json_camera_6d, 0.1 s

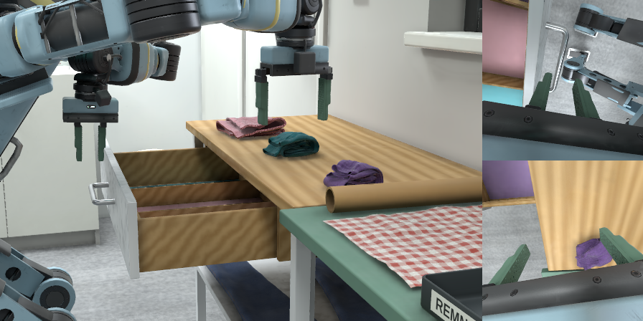R 92 -79 1188, 0 97 23, 91 -9 41, 110. L -320 -11 1429, -5 98 20, -96 1 -28, 34. Base. Camera 1085, 0 -97 -22
{"right": {"position": [0.092, -0.079, 1.188], "rotation": [-0.424, -0.207, 0.882, 0.906, -0.093, 0.413], "gripper": 0.110}, "left": {"position": [-0.320, -0.011, 1.429], "rotation": [0.279, 0.209, -0.937, -0.959, 0.007, -0.284], "gripper": 0.034}, "base": [0.000, 0.000, 0.000]}

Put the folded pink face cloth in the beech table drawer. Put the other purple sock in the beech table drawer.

{"right": {"position": [0.136, -0.065, 1.159], "rotation": [-0.471, -0.198, 0.859, 0.882, -0.111, 0.458], "gripper": 0.110}, "left": {"position": [-0.293, -0.051, 1.441], "rotation": [0.406, 0.208, -0.890, -0.909, -0.012, -0.417], "gripper": 0.040}, "base": [0.000, 0.000, 0.000]}
